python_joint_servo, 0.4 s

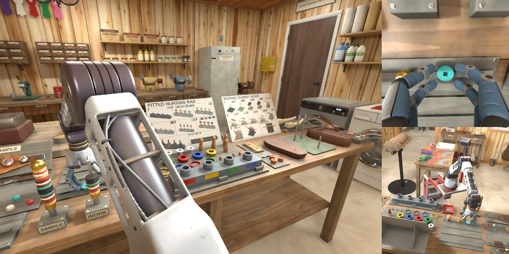R joints 15 43 75 1 63 -73, 956 -175 30, 0 1 -100, 55 84 1, 35, tips 19 -26 146, 18 25 146, -18 25 146, -18 -25 146. Torso joints 313. Base. Camera 291 112 468, 51 -80 -33, -84 -54 0
arm.servo_j([0.269, 0.744, 1.303, 0.011, 1.094, -1.265])
arm.gripper.move(0.035)
arm.move_thumb(0.019, -0.026, 0.146)
arm.move_index(0.018, 0.025, 0.146)
arm.move_middle(-0.018, 0.025, 0.146)
arm.move_ring(-0.018, -0.025, 0.146)
torso.move(0.313)
base.move(0.000, 0.000, 0.000)

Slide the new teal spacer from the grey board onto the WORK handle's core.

arm.servo_j([0.269, 0.749, 1.310, 0.011, 1.082, -1.266])
arm.gripper.move(0.024)
arm.move_thumb(0.019, -0.019, 0.147)
arm.move_index(0.018, 0.018, 0.147)
arm.move_middle(-0.018, 0.018, 0.147)
arm.move_ring(-0.018, -0.018, 0.147)
